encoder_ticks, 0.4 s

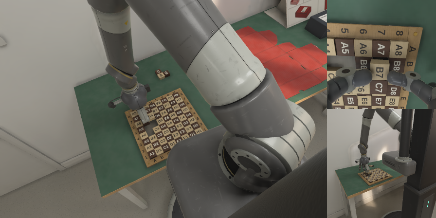R joints -30 42 -3 120 -6 21 19, 466 195 47, 2 -3 -100, 100 7 2, 21, tips 0 -26 159, 30 96 176, 0 18 161, -30 95 176. Torso joints 818. Base. Camera -39 189 775, 55 -10 -83, -34 -93 -12
1711,2527,2015,3411,1984,2283,2261,21,0,-26,159,30,96,176,0,18,161,-30,95,176,818,0,0,2048

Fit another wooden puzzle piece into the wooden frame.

1620,2562,1949,3374,1956,2331,2307,6,0,-19,155,30,96,176,0,7,155,-30,94,177,818,0,0,2048
